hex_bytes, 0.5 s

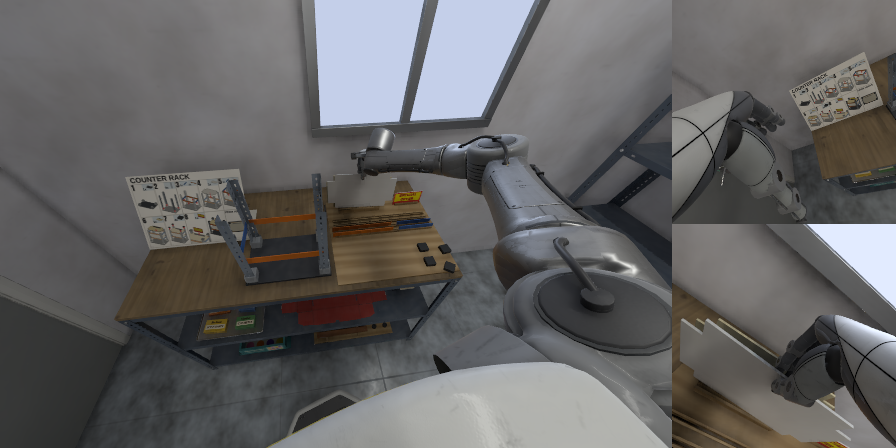R 113 550 790, -1 100 3, -13 -3 99, 0, tips 17 42 134, 25 57 135, 6 57 135, -11 56 131. L -592 165 192, 0 100 0, 39 0 -92, 104, tips 9 10 133, 25 -112 135, 7 -113 135, -11 -113 131. Base. Head -23 47. Camera 1599, 0 73 68, 100 0 0

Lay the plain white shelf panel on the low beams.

7FF80274D800800800FFF800800800800800800800800800800800800800800800800800800000800800800800800800800800800800800800800800800800800
